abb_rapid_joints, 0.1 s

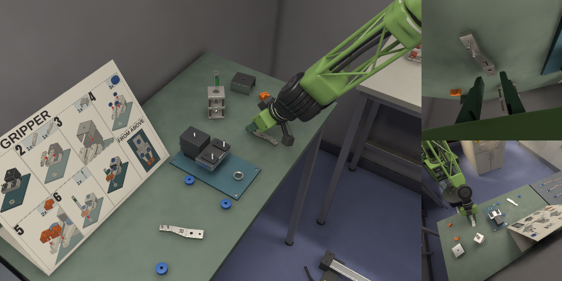R joints 5 47 99 91 -13 -73, 1013 -138 25, 52 -26 -81, 45 89 0, 33. Torso joints 623. Base. Camera 821 670 844, 26 -63 -73, -93 -36 -1
MoveAbsJ [5.1,47.1,99.2,90.6,-12.5,-72.6], vmax, fine, tool0;
g_MoveTo 32.7;
Set_torso [622.9];
Set_base [0.0,0.0,0.0];

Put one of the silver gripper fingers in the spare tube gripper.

MoveAbsJ [5.1,48.0,99.3,85.5,-12.6,-67.5], vmax, fine, tool0;
